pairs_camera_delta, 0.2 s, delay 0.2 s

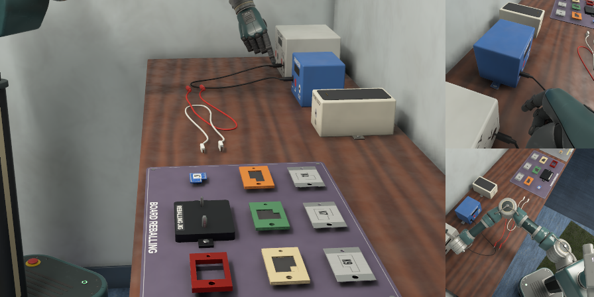R 137 -276 2017, 43 77 48, 6 51 -86, 65, tips 15 -8 124, 15 100 125, 7 43 74, -10 41 66, -22 39 60. Base. Camera 536, 0 -94 -35

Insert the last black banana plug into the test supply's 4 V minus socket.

position x=-11 y=+0 z=-1 rotation rx=-0.2 ry=-3.8 rz=+3.1 grip=-29 thumb thumb_x=+0 thumb_y=+21 thumb_z=+1 index index_x=+0 index_y=-22 index_z=+1 middle middle_x=+0 middle_y=+0 middle_z=+0 ring ring_x=+0 ring_y=+0 ring_z=+0 little little_x=+0 little_y=+0 little_z=+0 | base forward=+0 left=+0 turn_left=+0.0
